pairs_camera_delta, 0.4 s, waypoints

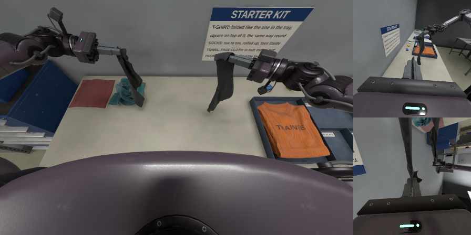R 203 -214 425, -83 -44 34, -55 75 -38, 2. L -223 -252 443, 97 -1 23, 11 89 -45, 3. Base. Head 0 63. Camera 714, 0 -45 -89

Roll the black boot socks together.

R: position x=+1 y=+0 z=+0 rotation rx=-0.1 ry=+0.0 rz=+0.0 grip=-2 | L: position x=+5 y=+23 z=+42 rotation rx=+0.4 ry=+2.0 rz=+3.9 grip=-2 | base forward=+0 left=+0 turn_left=+0.0 | head pan=+0.1 tilt=+0.0
